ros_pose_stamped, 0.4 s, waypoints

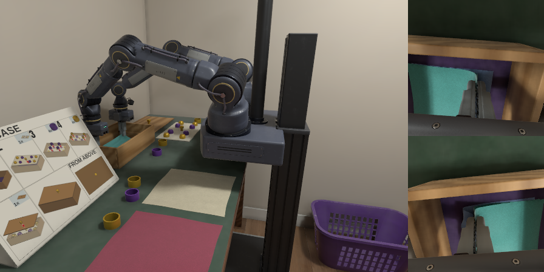R 627 -99 48, 0 0 -100, -100 1 0, 2. L 627 122 44, 0 0 -100, 100 -1 0, 2. Base. Camera -64 1037 464, 22 -92 -32, -97 -24 2
right_pose: {position: {x: 0.6268, y: -0.0987, z: 0.0476}, orientation: {x: 0.704, y: -0.711, z: 0.001, w: 0.001}}
right_gripper: {position: 0.0019}
left_pose: {position: {x: 0.6268, y: 0.1219, z: 0.0437}, orientation: {x: -0.711, y: -0.703, z: 0.000, w: 0.001}}
left_gripper: {position: 0.0018}
base: {forward: 0.0000, left: 0.0000, turn_left: 0.000}

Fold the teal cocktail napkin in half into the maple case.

right_pose: {position: {x: 0.6343, y: -0.0987, z: 0.0412}, orientation: {x: 0.704, y: -0.710, z: 0.001, w: -0.001}}
right_gripper: {position: 0.0000}
left_pose: {position: {x: 0.6339, y: 0.1220, z: 0.0347}, orientation: {x: -0.708, y: -0.706, z: 0.001, w: 0.002}}
left_gripper: {position: 0.0001}
base: {forward: -0.0001, left: -0.0001, turn_left: 0.000}
